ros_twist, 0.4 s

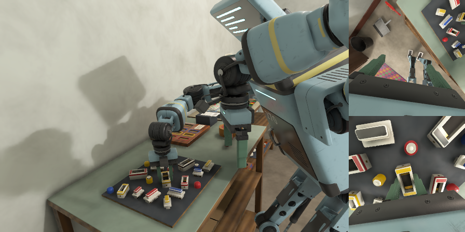R 552 -13 28, 0 1 -100, -100 -9 0, 33. L 345 259 267, 0 0 -100, 0 -100 0, 110. Base. Camera 488 774 539, 1 -95 -30, -100 2 -9

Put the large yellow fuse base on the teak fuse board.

right_twist: {linear: {x: 0.000, y: -0.020, z: 0.114}, angular: {x: 0.00, y: 0.00, z: 0.00}}
right_gripper: {position: 0.024}
left_twist: {linear: {x: 0.000, y: 0.000, z: 0.000}, angular: {x: 0.00, y: 0.00, z: 0.00}}
left_gripper: {position: 0.110}
cmd_vel: {linear: {x: 0.000, y: 0.000}, angular: {z: 0.000}}
